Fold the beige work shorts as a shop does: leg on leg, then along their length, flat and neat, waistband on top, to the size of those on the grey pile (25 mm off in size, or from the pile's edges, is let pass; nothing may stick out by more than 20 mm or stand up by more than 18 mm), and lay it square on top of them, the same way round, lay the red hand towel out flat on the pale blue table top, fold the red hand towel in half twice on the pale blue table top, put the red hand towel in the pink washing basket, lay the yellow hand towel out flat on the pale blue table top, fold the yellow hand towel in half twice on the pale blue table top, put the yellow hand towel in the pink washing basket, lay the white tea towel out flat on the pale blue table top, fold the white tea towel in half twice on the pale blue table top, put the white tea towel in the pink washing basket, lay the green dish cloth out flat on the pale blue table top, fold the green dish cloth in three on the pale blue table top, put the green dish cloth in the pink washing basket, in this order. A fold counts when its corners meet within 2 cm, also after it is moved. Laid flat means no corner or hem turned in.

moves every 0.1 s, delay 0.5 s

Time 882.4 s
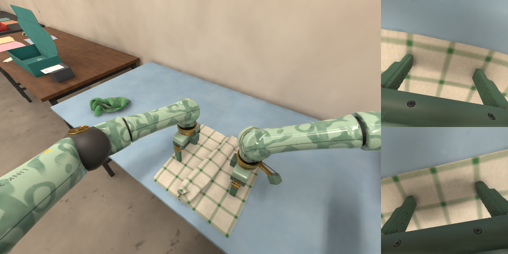C545 R542635315500600500441500419098e602547292 L496637349501600500560500580101e443568300 E500545

R509501494 L490501506
R509501494 L490501506
R509501493 L490501506
R510501493 L490501506499500500503
R510501494 L490501506499500500503
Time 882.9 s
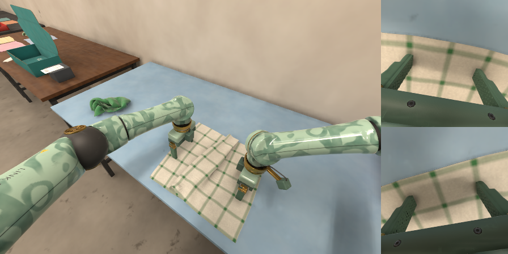C545 R547635311500600500441500419098e607547289 L491637352500600500560500580098e442567300 E500545

R509501494 L490501506
R509501493 L490501506500499501497
R509501493 L490501506
R509501493 L491501506
R510501494 L491501506
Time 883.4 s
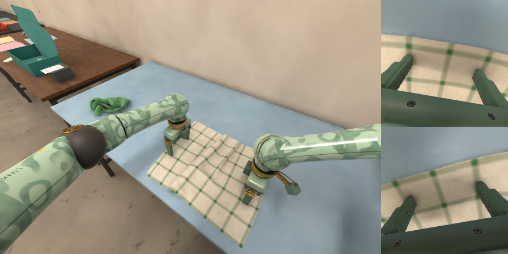C545 R551635308500600500441500419098e611547285 L487637355501600500560500580101e441567301 E500545

R510501494 L490501506
R507501495500500500500 L492501505
R504501497 L495501502500500500503
L498501500
hold
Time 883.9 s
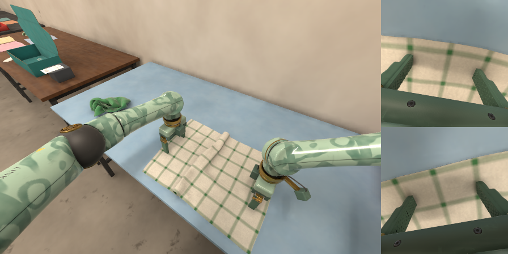C545 R556635305500600500441500419098e615547281 L482637359500600500560500580098e441567301 E500545

L500501499499500501497
hold
hold
hold
R501501499 L499501500
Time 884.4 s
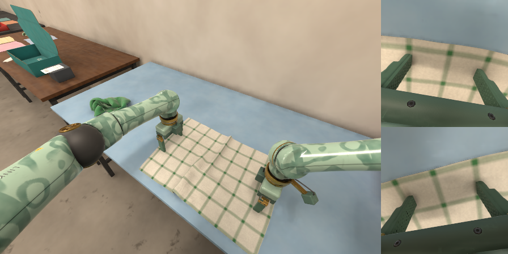C545 R558636303499600500441499419098e617547279 L480637360501600500560499580101e440566301 E500545

R503501498 L497501501500501500500
R504501497 L496501502500502500503
R505501497 L495501502499502500503
R505501497 L496501502499502500500
R504501497 L496501502500502501497
R504501497 L495501503500502501500
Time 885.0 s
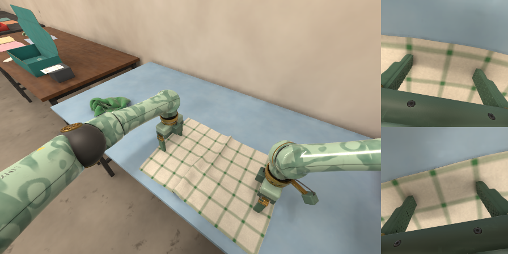C545 R558636303499600500441499419098e617546279 L480637361500600500560499580098e441566301 E500545

R504501497 L495501503499503500500
R504501497 L496501502
hold
L498501500500500501500
L499501500500500501503
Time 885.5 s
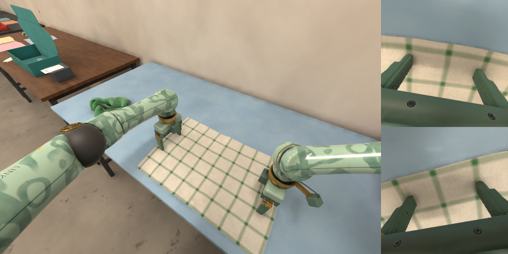C545 R560636301499600500441499419098e619546277 L478637362500600500564500577098e441566301 E500545

L499501500500500501503
hold
L499501500500499501497
hold
hold
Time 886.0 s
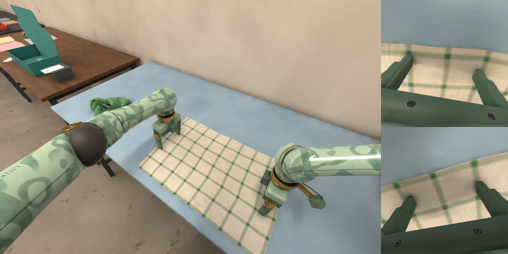C545 R561636301499600500441499419098e620546276 L477637363500600500565500576100e442566301 E500545

R499495502500501499500 L501496498499497500500
R496488505500500498494 L504489495499493500494
R491477511501494499500 L508478489500489500495
R488470516500488499490 L510470483500486501495
R488474520500486500500 L511474479500485501500
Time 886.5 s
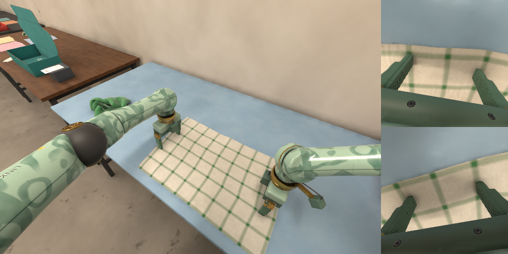C545 R561636301499600500441499419098e620546276 L477637363500600500565500576098e442566301 E500545

R488483523500484500495 L511483477500484500495
R490490524499483500500 L510489476500483500500
R491492525499483500496 L509491474499482500496
R492494527500483500500 L508493472499482500500
R493495528500483500495 L508494471499482500495
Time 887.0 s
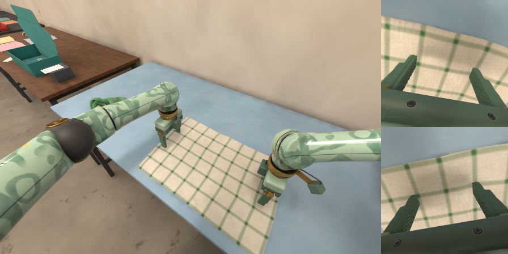C545 R557625307501600500452501412087e617541280 L481626356500600500548500588087e434563302 E500545

R493495528500482500500 L507495470500483500500
R494496529500482500495 L507496470500483500495
R494497528500483500500 L507497471499482500500
R494498527500483500496 L507497472499482500496
R494498525500482500500 L507498473499482500500
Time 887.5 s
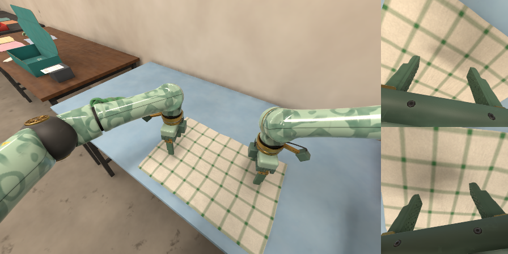C545 R552621321501600500482500402073e609540287 L486622342500600500518500598073e426561301 E500545

R494499524500482500496 L507499474500483500497
R493500523500483500500 L507499476500483500500
R494500522500483500497 L507500477500482500496
R493500521500483500500 L507500478499482500500
R494500520500483500496 L507500478499483500497
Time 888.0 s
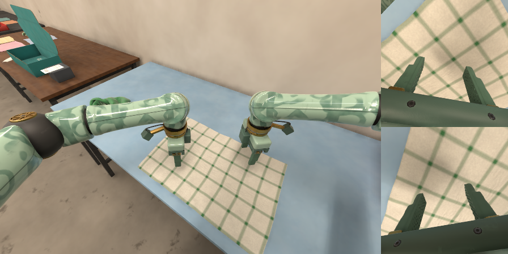C545 R549619336501600499515499401064e601542293 L489620327500600500485500599064e421559301 E500545

R494500520501482500500 L507501479500483500500
R494501519500482500497 L507501479500483500496
R493502519500483500500 L507501480500483500500
R493502519500483501497 L507502481500482500497
R494503517500483501500 L507503481500482500500
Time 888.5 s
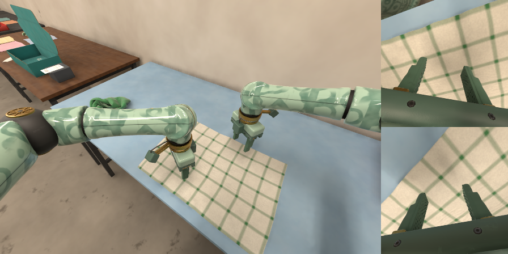C545 R545619348501600499545499411053e593546298 L493620315500600500455500589054e421556302 E500545

R494503516500483500500 L507503482500483500500
R495503513501486500500 L506503485500486500500
R496501510501490500500 L504502490500490500500
R499501505500495500500 L502501494500495500500
R499500501500498500497 L501500498500499500497
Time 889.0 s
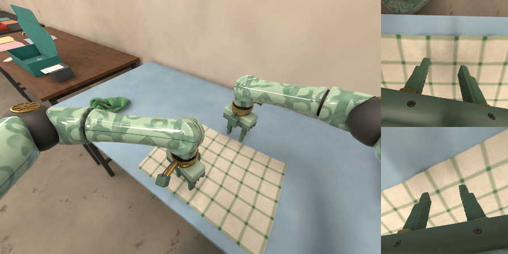C545 R542620358500600499571499430047e583550301 L496622305500600500429500570047e424554303 E500545

hold
hold
hold
hold
R498512500e495503501 L501513499
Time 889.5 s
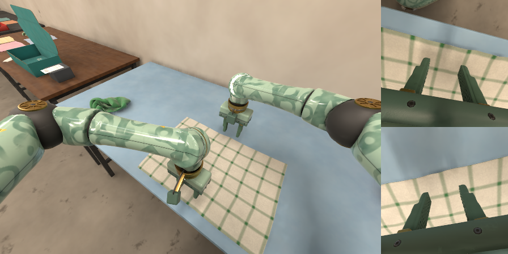C545 R540622363501600500581499442046e577552303 L498623300500600500419500558047e426554303 E500545

R496525500500500500497 L502526500500499500497
R494531500 L503532500
R494527500 L503529500
R496517499 L502518499
R499505500501500500500
hold
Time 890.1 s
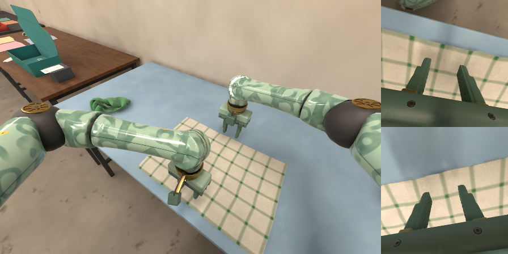C545 R539627363501600500581499442041e575554303 L499628300500600500418500558041e427558303 E500545

hold
hold
hold
hold
hold
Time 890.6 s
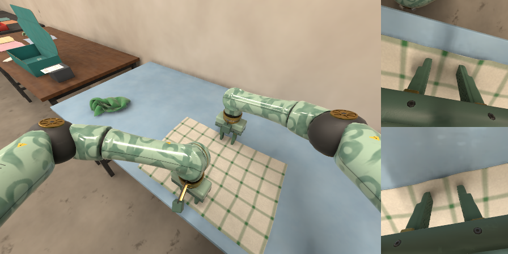C545 R538634363501600500581500442041e571559302 L500636300500600500418500558041e429563301 E500545

hold
R500500499 L500500500
R500502499 L500501500
R500503499 L500502500
R500503500 L500503499
R500504499 L500503499
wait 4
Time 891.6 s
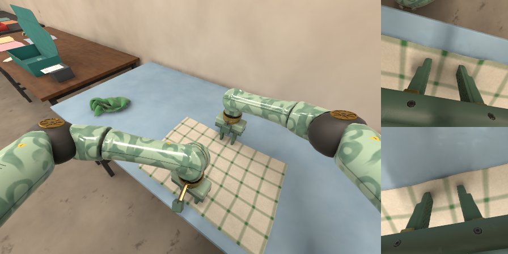C545 R538635363500600501581500442041e571559302 L500636300500600500418500558041e429564301 E500545

hold
hold
R500503499 L500502500
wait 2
R500503499500500500500
R500503500500500501500 L500502499500500500500
R500503500500500501500
R500503499500500501500 L500503499
R500503499
